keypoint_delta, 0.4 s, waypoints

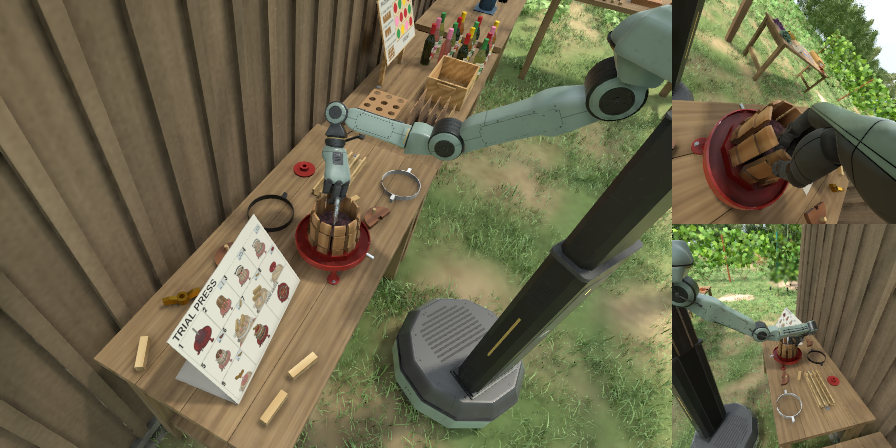R 72 960 950, -16 98 -10, 18 -7 -98, 8, tips 19 41 149, 31 68 150, 8 67 150, -14 52 67. Base. Camera 1158, 6 75 65, 100 -8 0

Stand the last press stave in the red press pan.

R500501500499501505500500496t500497499i500504500m500505500r500500500 B500500499
